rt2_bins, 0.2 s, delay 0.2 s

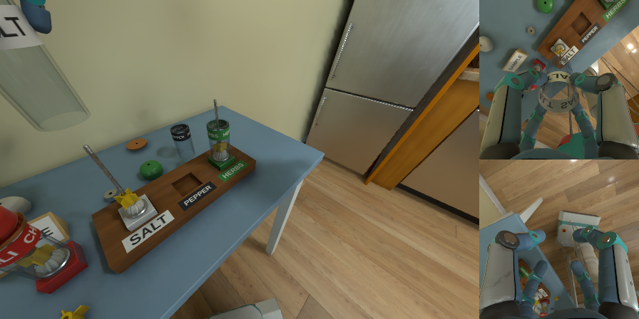R 296 -414 1125, -1 0 -100, -80 59 1, 49, tips 0 -31 123, 32 0 123, 0 31 123, -32 0 123. L 353 132 1130, 0 0 -100, 50 -86 0, 42, tips 0 27 123, 27 0 123, 0 -28 123, -28 0 123. Base. Head -13 42. Camera 157 -19 1129, 73 -16 -67, -22 -98 0

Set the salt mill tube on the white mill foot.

0 128 128 128 128 128 128 154 128 128 128 128 128 128 128 128 128 128 128 128 128 128 128 128 128 128 200 128 128 128 128 128 128 128 128 128 128 128 128 128 128 128 128 128
